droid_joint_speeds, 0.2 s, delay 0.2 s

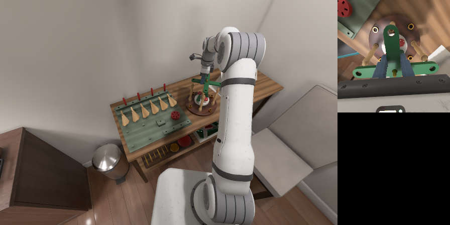R joints -3 44 75 0 62 -80, 704 28 219, -1 0 -100, 99 -13 -1, 27. Torso joints 532. Camera -2 159 776, 61 7 -79, 12 -99 0

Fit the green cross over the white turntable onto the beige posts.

[0.00, 0.05, 0.03, 0.00, -0.08, 0.00, 0.84, 0.000]
